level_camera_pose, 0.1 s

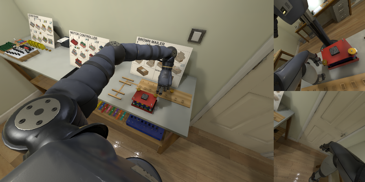R 545 293 -116, 0 100 0, 62 0 78, 96, tips 15 -12 123, 21 106 124, 4 106 125, -13 107 122, -28 104 102. L 143 506 428, 0 100 2, 24 -2 97, 32, tips 16 -23 125, 23 -70 125, 7 -70 125, -10 -40 66, -21 -39 59. Base. Head 38 50. Camera 624, 0 77 64, 100 0 0
R636573221500600500562500578096t500500500i500500500m500500500r500500500l500500500 L536626357500600502524498597032t500500500i500500500m500500500r500500500l500500500 B500500500 E500500

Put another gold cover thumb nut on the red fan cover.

L538626360500600502485498599031 E499500
